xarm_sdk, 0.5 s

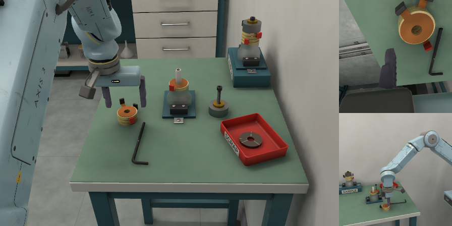R 647 -4 62, -1 0 -100, 1 -100 0, 72. Camera 7 -191 504, 80 6 -60, 5 -100 -4
arm.set_servo_cartesian([646.6, -3.8, 62.2, 180.0, 0.4, 0.5])
arm.set_gripper_position(850)

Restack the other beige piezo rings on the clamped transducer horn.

arm.set_servo_cartesian([655.3, -7.8, 48.2, 180.0, 0.4, 0.6])
arm.set_gripper_position(708)
